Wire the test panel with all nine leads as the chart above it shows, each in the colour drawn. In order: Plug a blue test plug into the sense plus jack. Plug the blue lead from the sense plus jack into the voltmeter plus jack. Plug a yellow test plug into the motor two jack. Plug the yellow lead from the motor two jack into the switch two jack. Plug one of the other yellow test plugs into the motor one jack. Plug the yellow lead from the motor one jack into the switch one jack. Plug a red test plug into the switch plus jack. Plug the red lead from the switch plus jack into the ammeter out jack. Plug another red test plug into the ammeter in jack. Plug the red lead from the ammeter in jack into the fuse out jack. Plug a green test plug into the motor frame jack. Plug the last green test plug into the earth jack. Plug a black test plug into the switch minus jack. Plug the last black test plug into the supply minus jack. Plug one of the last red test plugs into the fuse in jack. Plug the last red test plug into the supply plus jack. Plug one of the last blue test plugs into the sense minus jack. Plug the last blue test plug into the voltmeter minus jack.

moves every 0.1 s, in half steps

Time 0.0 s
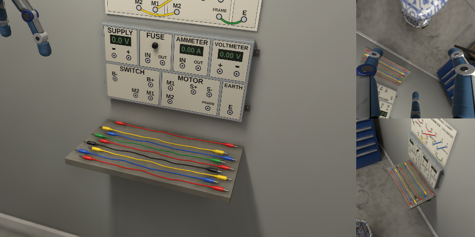C529 R429544381500600499403500523142t500418647i571541647m429541647e447513309

hold
B502501500
B508502498
B516504496
B523506495
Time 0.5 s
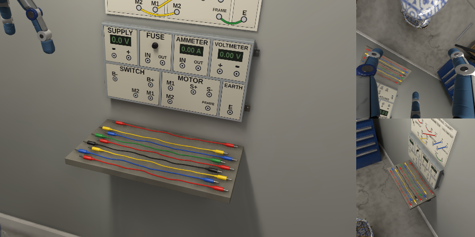C529 R430544385500600500403500523142t500418647i571541647m429541647e448513312

B530508494
B536509493
B541510491
B545511490
B547511490
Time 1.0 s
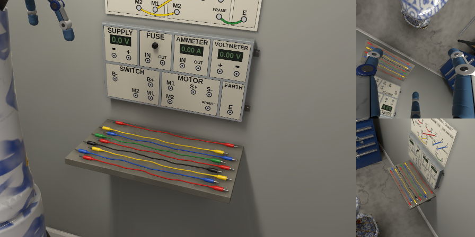C529 R433544407500600499403500526142t500418647i571541647m429541647e448513331

B548511490
B547512491
B544511491
B539510492
B535509493
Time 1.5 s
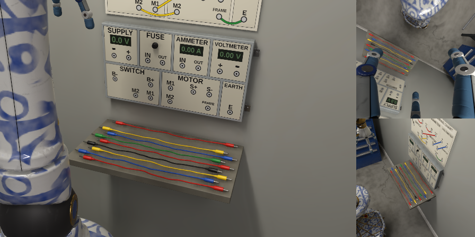C529 R437544431500600499404500529142t500418647i571541647m429541647e450513355

B528507494
B522505495
B513503497
hold
hold
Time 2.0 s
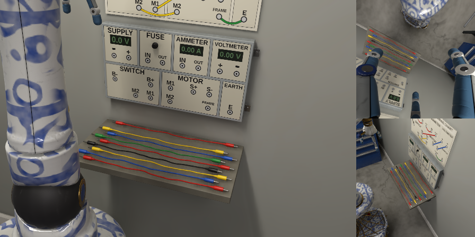C529 R438544440500600499405500530142t500418647i571541647m429541647e450513365

hold
hold
hold
hold
hold
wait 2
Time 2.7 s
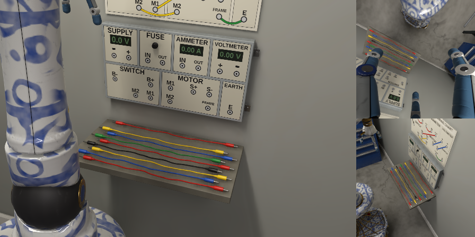C529 R438544439500600499405500530142t500418647i571541647m429541647e450513365

hold
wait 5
R509508500500504500500t500503500i497498500m503499500
R520518504500508500500t500509500i493496500m507496500
R537532506500514500500t500512500i490494500m510494500
R551546508500520500500t500510500i491495500m509494500
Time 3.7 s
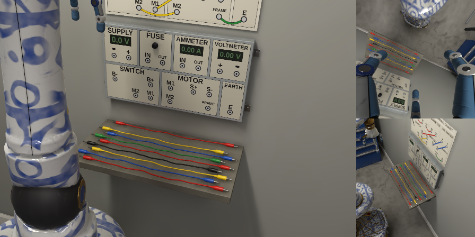C529 R444549440500600499407500537127t500429647i562536647m438536647e451513364

R567562509500526500500t500507500i491495500m509495500
R579572510500530500500t500506500i491495500m509495500
R584576512502532499500t500505500i491495500m509495500
R584576512502534499500t500506500i491495500m509495500
R584576512502534499500t500507500i491495500m509495500
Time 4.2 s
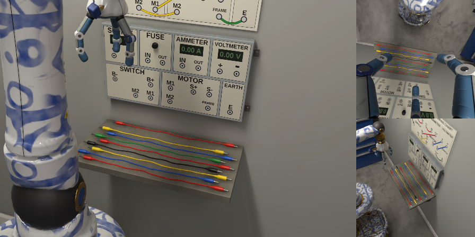C529 R464568443499600499421500562101t500438647i549528647m451528647e453513362

R584578512499532498500t500508500i491494500m509494500
R587578513499532498500t500508499i490494499m510494499
R587578513501534497500t500508500i490494496m510494496
R587578513502534499500t500508500i490494491m510494491
R584578512502534499500t500508500i489494487m511494487
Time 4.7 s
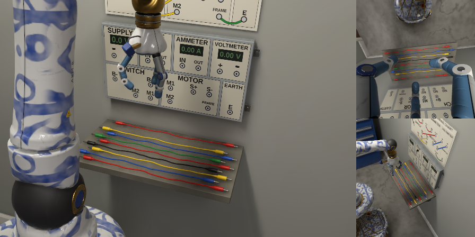C529 R486589446499600499443500582068t500451647i533519641m467519641e457514369

R585578514501534497500t500510495i490494490m510494490
R584578512501534497500t500512491i490495494m510495494
R587578513502532499500t500512488i491495498m509495498
R585578514502532499500t500512490i495497499m505497499
R585576514501534497500t500509495i495497500m505497500
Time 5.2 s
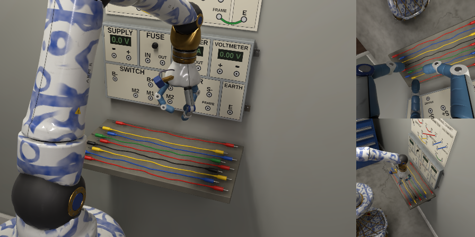C529 R508610449499600499470500595036t500469634i521512633m479512633e465519383

R585578514501534497500t500507498i496497500m504497500
R587578513502532499500t500505499i496498500m504498500
R584576512502532499500t500505500
R573566513502530499500t500504500
R561556510501524497500i499499499m501499499
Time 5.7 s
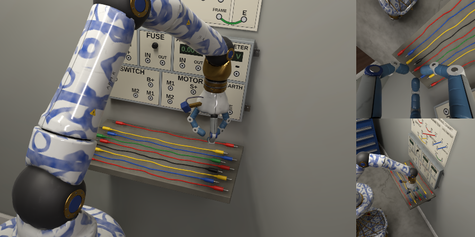C529 R529629451499600499497501600025t500477633i517510633m483510633e477529398

R544540507501516497500t500503499i496498498m504498498
R528526506502510499500t500501500i500499500m500499500
R513512503502506499500t500502499i497499499m503499499
Rt500502500i502501501m498501501
hold
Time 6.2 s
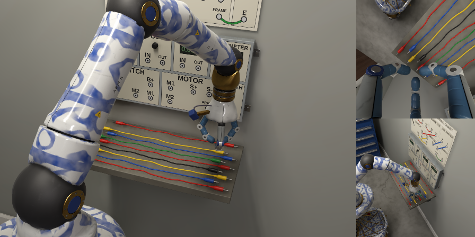C529 R534634452499600500504500600020t500480632i514508632m486508632e481534402

R500498500
hold
hold
hold
R501498502
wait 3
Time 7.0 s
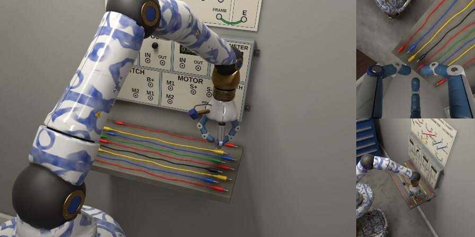C529 R534633452500600500504500600022t500481632i516509632m484509632e481534402

R503504505
R507510514
R515518526499502498500
R523524538497502499500
R531532549496502497500
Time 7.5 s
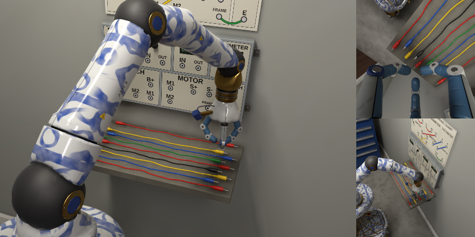C529 R538637458500600498505502600022t500481632i516509632m484509632e484539406

R538538559495504498500
R541542565495504498500
R541542565497504499500
R537538556499504498500
R528530544499502498500
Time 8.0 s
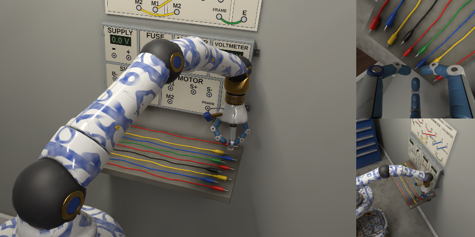C529 R548648474501600493509507599022t500481632i516509632m484509632e493561419

R520522530499502498500
R512514521
hold
hold
hold
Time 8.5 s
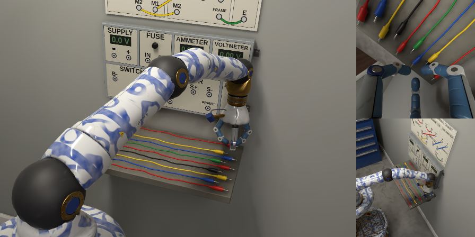C529 R550650477501600493509507599022t500481632i516509632m484509632e497571421

R496508502
R493518504
R486534507502498499500
R482544509504498498500
R482546509504498498500
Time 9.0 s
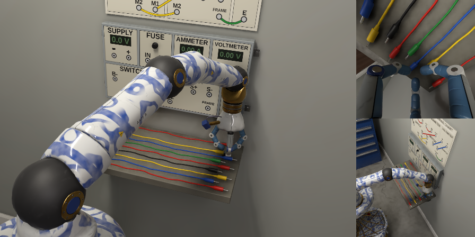C529 R547657478502600494508506599022t500481632i516509632m484509632e495571422

R487542506504498498500
R493534504
R498524501
R500514500
R502508499
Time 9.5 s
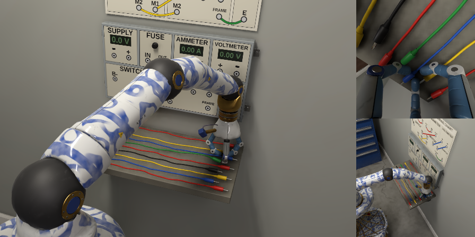C529 R545664479503600496508504600022t500481632i516509632m484509632e494573423

hold
Ri500501502
hold
Rt500500501m500501501
Rt500503501i499500502m502499501
R500508500t500505500i497499501m504498500
Ri496499501m504498500
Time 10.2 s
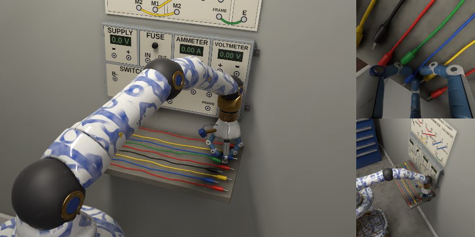C529 R545664479503600496508504600018t500484633i516508632m485508632e495573423

R501508502t500502500i496499501m504498500
Rt500499500i497499501m499500500
Ri496498501
Rt500499500
Ri496499501
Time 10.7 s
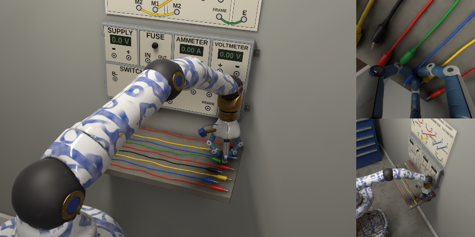C529 R545664480503600496507504600014t500483632i511506632m486508632e495574423

Ri496499501
Ri497499501
Ri497498501
Ri497498501
Ri497498501
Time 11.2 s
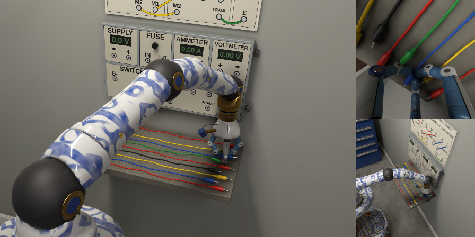C529 R545664480503600496507504600012t500483632i507504632m486508632e495574423

Ri497498501
Ri497498501m499501501
Ri497498501
Ri497498501
Ri497498501
